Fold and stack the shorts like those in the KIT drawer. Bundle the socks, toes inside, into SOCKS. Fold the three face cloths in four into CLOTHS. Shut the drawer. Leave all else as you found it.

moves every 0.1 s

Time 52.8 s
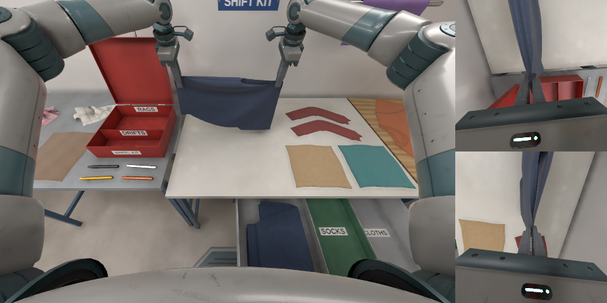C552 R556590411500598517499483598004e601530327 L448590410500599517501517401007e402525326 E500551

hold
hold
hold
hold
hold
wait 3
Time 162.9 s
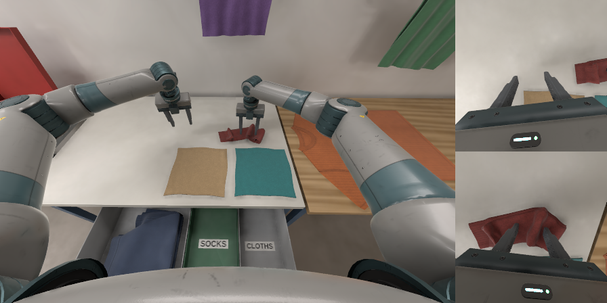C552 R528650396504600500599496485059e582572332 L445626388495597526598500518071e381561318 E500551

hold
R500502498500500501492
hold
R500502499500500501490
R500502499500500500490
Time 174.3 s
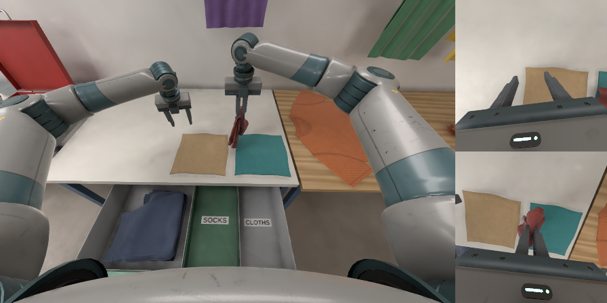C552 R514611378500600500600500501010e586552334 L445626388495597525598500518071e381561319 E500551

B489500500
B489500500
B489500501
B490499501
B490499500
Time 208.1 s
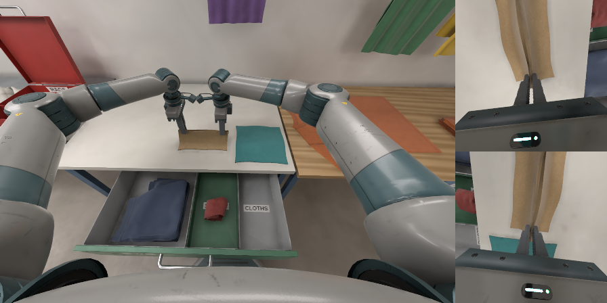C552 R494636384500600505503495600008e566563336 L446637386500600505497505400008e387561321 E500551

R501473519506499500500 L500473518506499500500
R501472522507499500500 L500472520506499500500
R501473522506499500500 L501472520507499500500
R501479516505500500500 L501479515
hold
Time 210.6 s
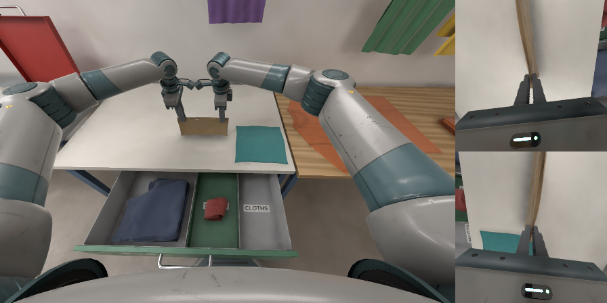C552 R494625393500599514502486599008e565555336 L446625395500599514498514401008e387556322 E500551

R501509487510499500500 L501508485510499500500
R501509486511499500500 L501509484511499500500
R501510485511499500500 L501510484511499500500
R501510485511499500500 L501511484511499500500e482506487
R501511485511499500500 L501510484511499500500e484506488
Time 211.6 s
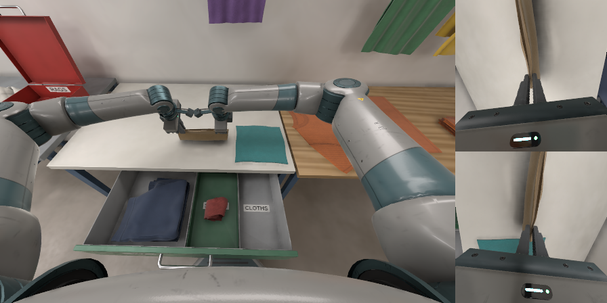C552 R494633383500591541500459591008e576560335 L446634384500591541500541409008e373563312 E500551

R501513482509500500500 L501513482509500500500
R501513482510500500500 L501513482509500500500
R501512483510500500500 L501513482509500500500
R501512482510500500500 L501512483510500500500
R501512482509500500500e499513498 L501512483510500500500
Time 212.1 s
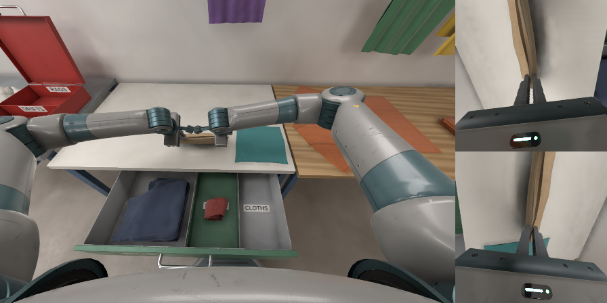C552 R494639376500585553500447585008e577565335 L446640376500585553500553415008e369569307 E500551

R501511482509500500500e497513498 L500511483510500500500
R500510483509500500500e494511499 L501510483510500500500
R500509483509500500500e495514498 L501508483509500500500
R500508483509500500500e495514498 L501507483508500500500
R501507483507500500500e495513498 L500507483507500500500
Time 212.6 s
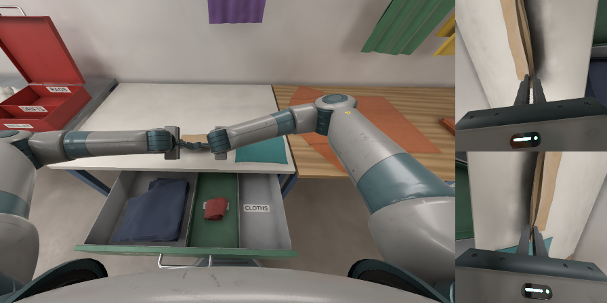C552 R494644370500577563500437577008e576571334 L446644370500577563500563423008e366576302 E500551

R501506483506500500500 L500506483506500500500
R501505484506500500500 L501506483506500500500
R501504484506500500500 L501504484506500500500
R501503485505500500500 L501504485505500500500
R501502488504500500500 L501502489504500500500
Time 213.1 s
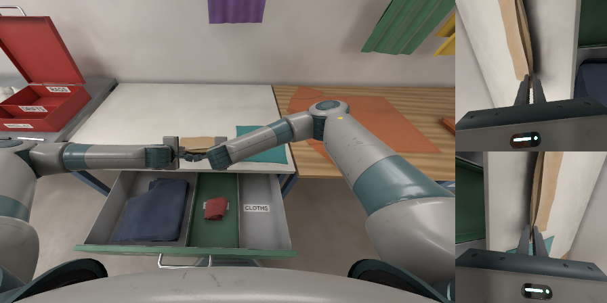C552 R494646363500572569500431572008e574575333 L446647364500572569500569428008e365581299 E500551

R501501493
L501499497
hold
hold
R501498502500500500506 L500497502500500501506
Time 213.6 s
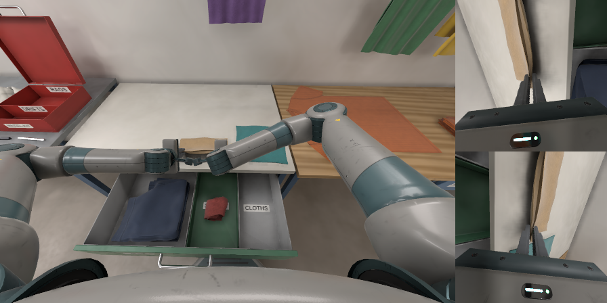C552 R494647362500571571500429571008e573576333 L446647362500571571500571429008e365582298 E500551

R501496504500500500521 L500496504500500501521
R501495505 L501495505
R501495503 L501494503500500500503
R501495498498500500500 L501494498498500500500
R501495493495500500505 L501495493495500500500
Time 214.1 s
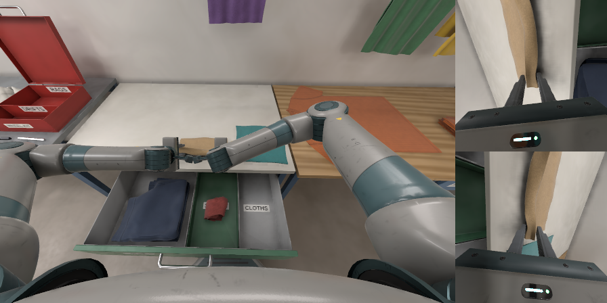C552 R494646363500571570500430571029e574575333 L446646364500571570500570429032e365581299 E500551

R501495487493500500500 L501496487493500500500
R501496482493500500503 L501496482493500500505
R501496479493500500500 L501495479493500500500
R501495478492500500503 L501495478492500500503e498490502
R501494480492500500500 L501494480492500500500e499488503
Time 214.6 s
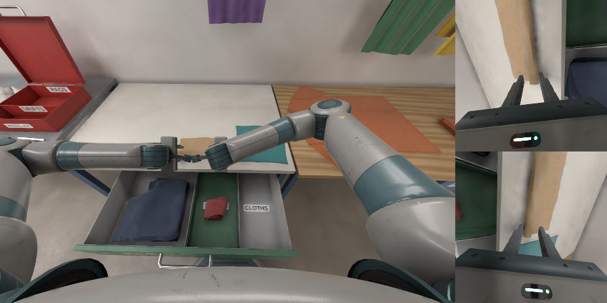C552 R494644357500578563500437578040e575574334 L446644357500578563500563422040e364578299 E500551

R501492484491500500506 L500493483491500500507
R503489488487501500500 L499489487487500500500
R505485490482501500507e512482502 L497484490482500500506
R508478491479500500500e516475502 L494477492478500500500
R511470492477500500507 L490470492477500500507
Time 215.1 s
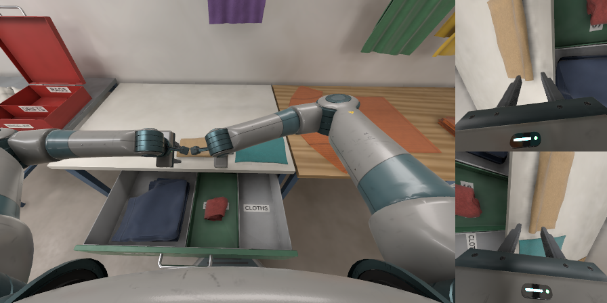C552 R495640352501588547500453588053e578569334 L444640352500588547500547412053e363570301 E500551

R514463492476500500500 L487462492476500500500
R515459492477500501500 L486459491477500500500
R511468493483500501500 L490468493483500500500
R507481495 L496481495
L499492497
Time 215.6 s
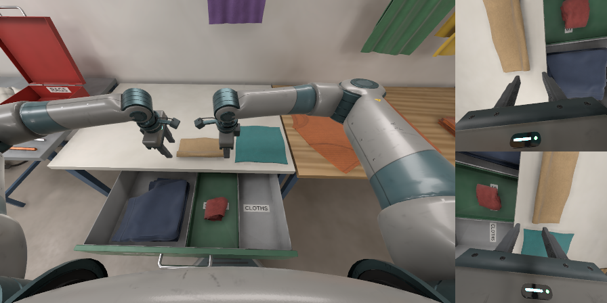C552 R499628350500597523500477597060e584559334 L440628350500597523500523403060e362558302 E500551

hold
hold
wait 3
L502499499
hold
hold
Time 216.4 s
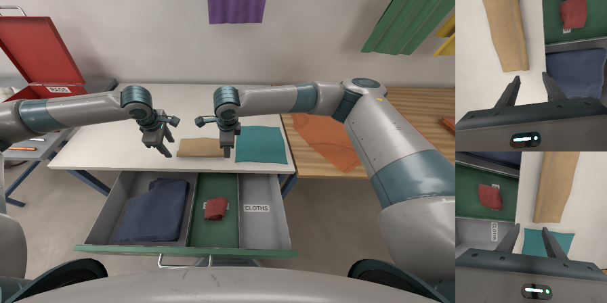C552 R500627349500598521500479598060e585559334 L440627350500598521500521402060e362557302 E500551

hold
R519498505499500500500 L505500502499493499503
R537496512498500500503 L508500506498486498506
R553495517497500500500 L512501509497481497500
R559495519497500500500 L513501511497479497503
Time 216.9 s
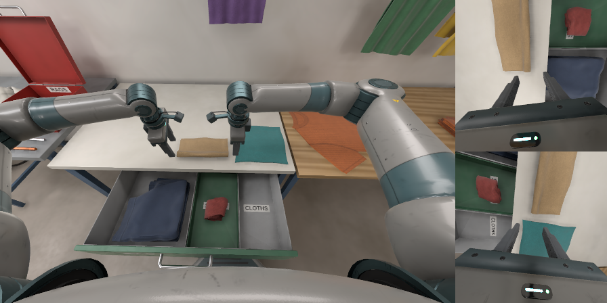C552 R511626353500598519500481598063e593558332 L442628352500598519514519403069e364558304 E500551

R560495518497500500500 L513501510497478497500
R560495519497500500500e549494479 L512501510497478497500
R559494518497500500500e547492478 L512501509498478497500
R559494519497500500504 L513501510498478497505
R559494518497500500500 L513501510498478497500e517503514
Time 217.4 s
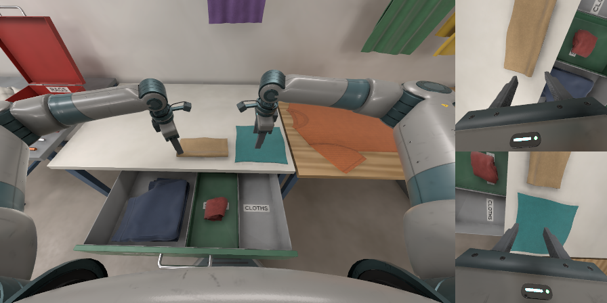C552 R532624360500599515500485599067e613555323 L446628356499599515541514410074e370560310 E500551

R560495519497500500500 L513501510497478497503e516503513
R560495519497500500500 L513501510497478497500e516501513
R559495519497500500503 L512501510497478497503e516504512
R559494518 L513501510498478497500e515505511
R556494517498500499500 L512501510498479497500e514504510
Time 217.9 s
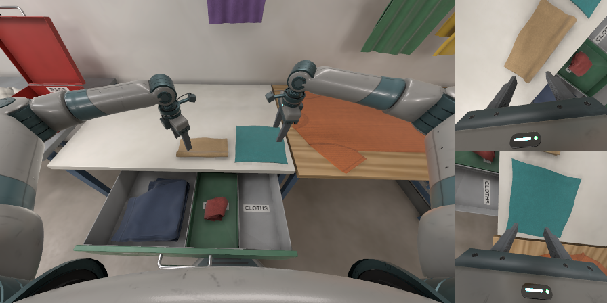C552 R555623368499599510500490599070e627554314 L451629360499599510567508427080e376561315 E500551

R541496512 L509501507498485498500e510505507
Le506504504
R508498502 L501500501500497499500
R501498500500501500500
hold
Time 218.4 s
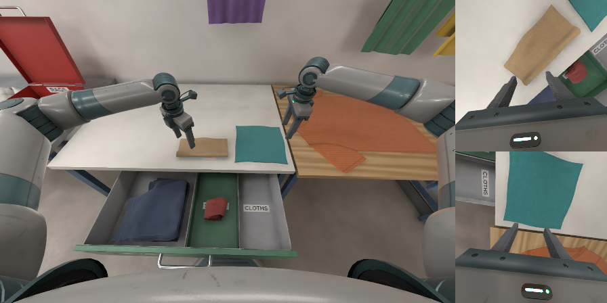C552 R566622372500600509500491600070e631553310 L453630362500600509577506436080e378562316 E500551

R500499499
R500499499500500500500
hold
L499499499
hold
hold
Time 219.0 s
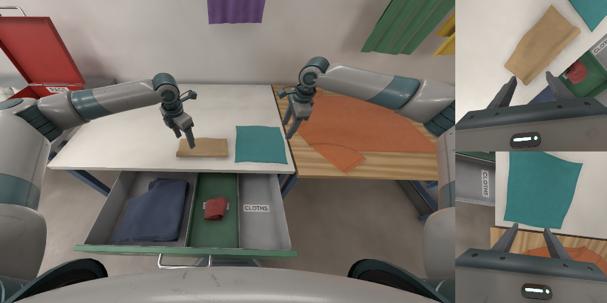C552 R566622372500600509500491600070e631553310 L453630362500600509577506436080e378562316 E500551

R500499499
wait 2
L508500502499494500500
L516500505498487500500
L523502507498482499500
L524503508498480499500
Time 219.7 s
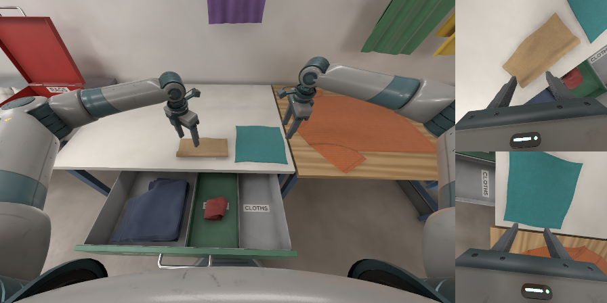C552 R566622372500600509500491600070e631553310 L458630364499600507585504447080e382563319 E500551

L523505507498479499500
L520506507498479499500
L517507506498479499500
L516509505498479499500e519507509
L514510504498480499500e517505508
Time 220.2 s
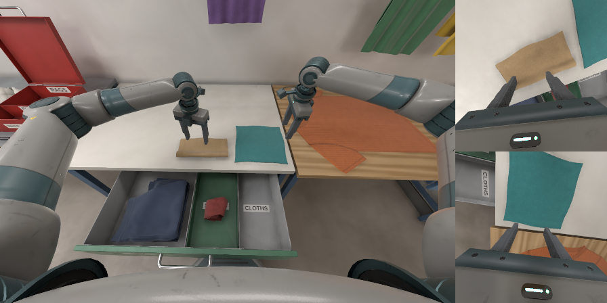C552 R566622372500600509500491600070e631553310 L466633367499600503596502474080e391566323 E500551

L511511503498480499500e514506506
L508511501498480499500e511509504
L505513500498480499500
L503515500498485499500
L501518500
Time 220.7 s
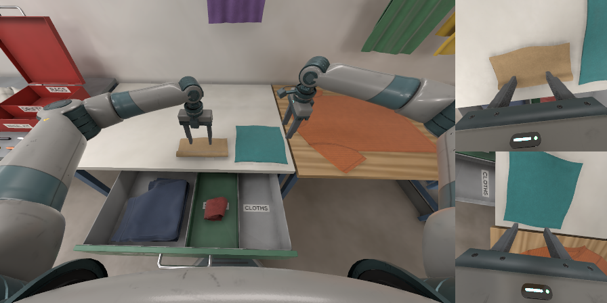C552 R566622372500600509500491600070e631553310 L468638368500600500600500498080e395569325 E500551

L500522499
L500525499
L499519499
hold
hold
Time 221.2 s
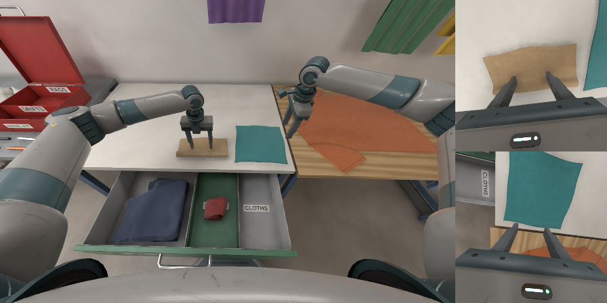C552 R566622372500600509500491600070e631553310 L468646368500600499600500500080e396573324 E500551

L500500499
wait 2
L500502499
L500505499
L500508499
L499509499
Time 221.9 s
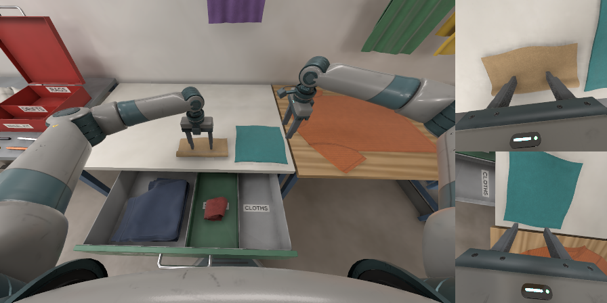C552 R566622372500600509500491600070e631553310 L469648368500600500600500500080e396574324 E500551

L499509499
L499508499
L499506499
hold
hold
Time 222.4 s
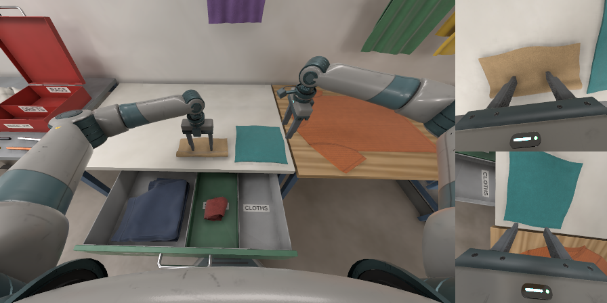C552 R566621372500600509500491600070e631553311 L469650368500600500600500500080e396576324 E500551

hold
L499502499500500500491
hold
hold
hold
L499502498500500500493
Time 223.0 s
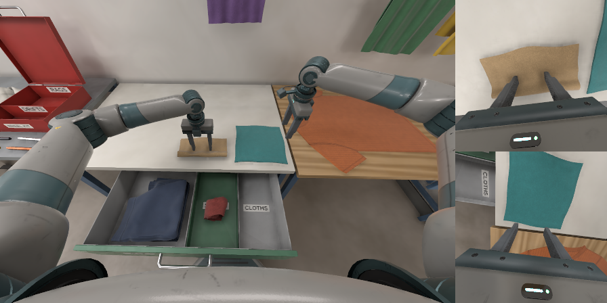C552 R566622372500600509500491600070e631553311 L469650368500600500600500500071e396576324 E500551

hold
hold
hold
L499503498500500500492
hold
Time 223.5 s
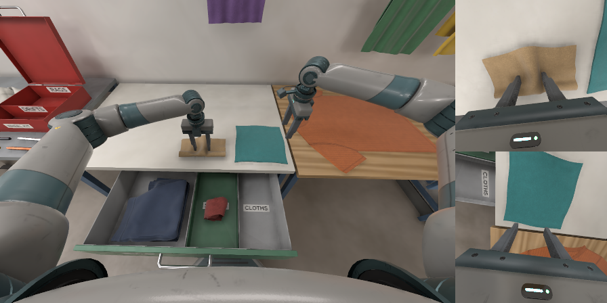C552 R566622372500600509500491600070e631553311 L469650368500600500600500500056e396576324 E500551

hold
hold
L499502499500500500491
hold
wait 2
L499502498500500500493
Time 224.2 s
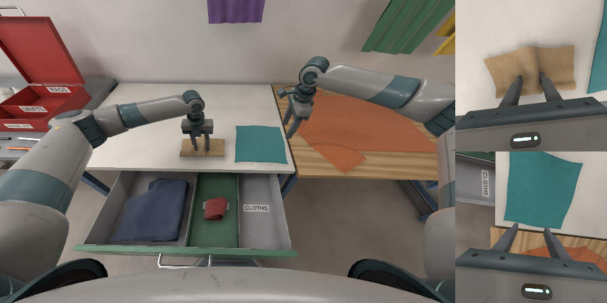C552 R566622372500600509500491600070e631553311 L469650368500600500600500500048e396576324 E500551

hold
hold
hold
L500503498500500500490
L500503498499500500490
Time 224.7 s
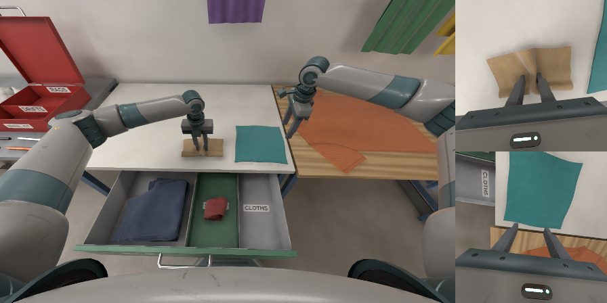C552 R566622372500600509500491600070e631553311 L469650368500600501600500500032e396576324 E500551

hold
hold
L499502498500500500500
hold
L499502498500500500493
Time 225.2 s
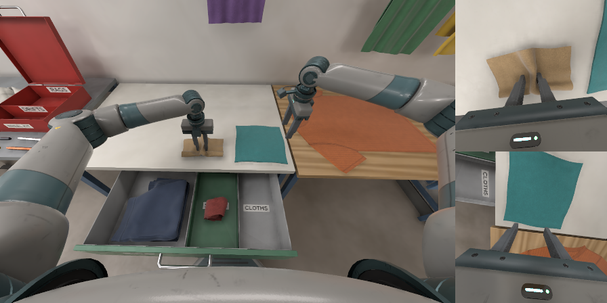C552 R566622372500600509500491600070e631553311 L469650368500600500600500500025e396576324 E500551

hold
hold
hold
L500503499500500500492
hold
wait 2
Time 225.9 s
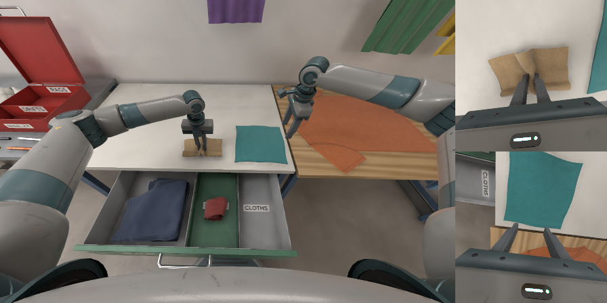C552 R566621372500600509500491600070e631553311 L469650368500600500600500500019e396576324 E500551

L499502498500500500491
hold
hold
hold
L499503498499500500493
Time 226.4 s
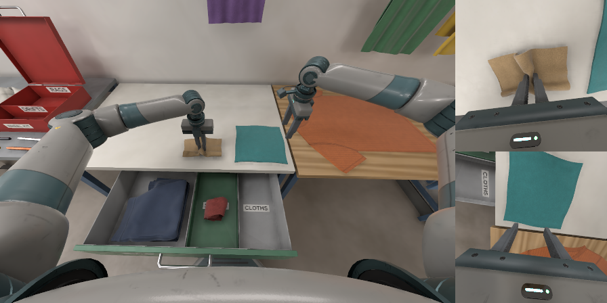C552 R566622372500600509500491600070e631553311 L469650368500600501600500500011e396576324 E500551

L499503499499500500493
L499503499500500500494
L499503498500500500494
L499503498500500500495
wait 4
L500497498
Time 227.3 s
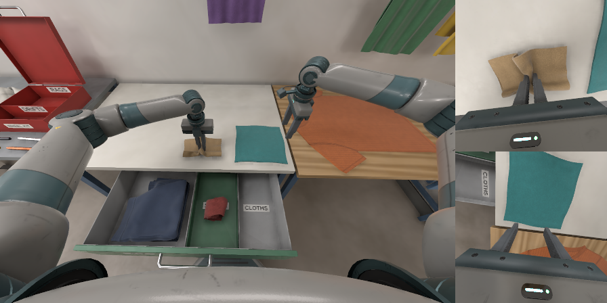C552 R566622372500600509500491600070e631553311 L469650368499600500600501500010e396576324 E500551

L500490498
L499483498
L499477498e498487502
L501473498e499484503
L502471497
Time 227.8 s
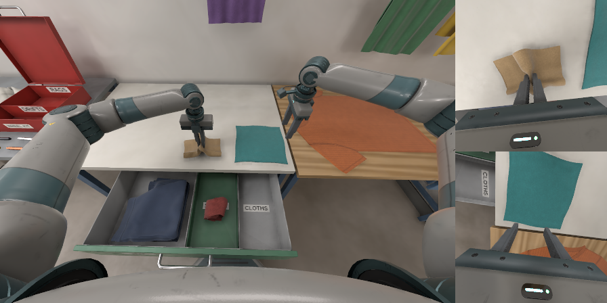C552 R566622372500600509500491600070e631553310 L469644368500600500600500500009e395572324 E500551

L505470494
L507469492
L511467489
L512466486
L515463483
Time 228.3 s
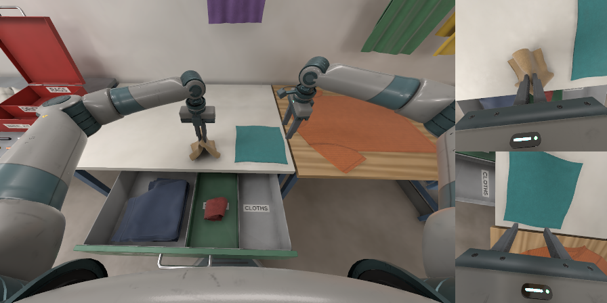C552 R566622372500600509500491600070e631553310 L472632365500600500600500500009e396566326 E500551

L515465483
L512474486
L506485492
hold
hold
